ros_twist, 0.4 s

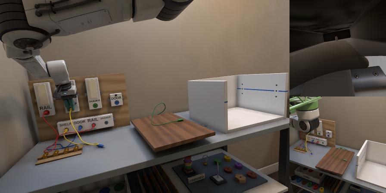R 843 341 176, 42 -4 -91, -10 -99 0, 11. Base. Camera -5 231 305, 92 -36 -14, -37 -92 -10

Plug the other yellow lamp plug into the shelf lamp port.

twist: {linear: {x: 0.000, y: 0.000, z: 0.000}, angular: {x: 0.00, y: 0.00, z: 0.00}}
gripper: {position: 0.025}
cmd_vel: {linear: {x: 0.000, y: 0.000}, angular: {z: 0.000}}
